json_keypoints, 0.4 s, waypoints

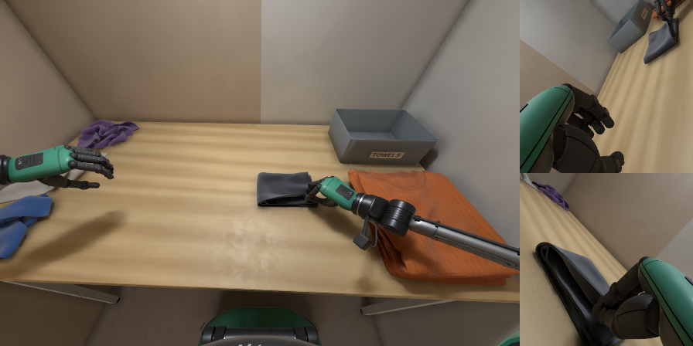R 455 -159 39, 39 39 -83, 59 59 55, 0, tips 14 45 123, 22 47 125, 3 51 126, -13 47 122, -28 49 110. L 432 414 155, 36 -27 -89, -41 81 -42, 31, tips 15 -24 124, 21 -69 125, 4 -69 125, -13 -70 122, -28 -72 109. Base. Head 0 40. Camera 138 0 497, 68 0 -73, 0 -100 0
{"right": {"points": [408.1, -205.7, 139.4, 449.3, -165.2, 33.8, 461.1, -153.4, 44.8], "thumb": [13.7, 45.0, 123.4], "index": [21.6, 47.4, 124.7], "middle": [3.3, 51.4, 125.8], "ring": [-12.9, 47.0, 121.8], "little": [-28.0, 49.2, 109.5]}, "left": {"points": [388.0, 446.4, 261.4, 421.5, 434.1, 144.0, 442.0, 392.9, 165.1], "thumb": [15.3, -23.7, 124.1], "index": [20.6, -69.1, 124.9], "middle": [4.0, -69.5, 125.0], "ring": [-12.8, -69.7, 121.9], "little": [-27.9, -72.2, 109.0]}, "base": [0.0, 0.0, 0.000], "head": [0.000, 0.699]}

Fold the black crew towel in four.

{"right": {"points": [406.6, -207.0, 133.4, 447.8, -166.6, 27.7, 459.6, -154.7, 38.7], "thumb": [20.9, 84.5, 98.4], "index": [17.5, 24.4, 112.0], "middle": [4.8, 37.3, 118.2], "ring": [-12.9, 46.9, 121.8], "little": [-27.9, 49.1, 109.5]}, "left": {"points": [388.1, 446.5, 261.3, 421.5, 434.2, 143.9, 442.1, 392.9, 165.0], "thumb": [15.3, -23.8, 124.1], "index": [20.6, -69.2, 124.8], "middle": [4.0, -69.4, 125.1], "ring": [-12.8, -69.6, 122.0]}, "base": [0.2, 0.0, 0.000], "head": [0.000, 0.698]}
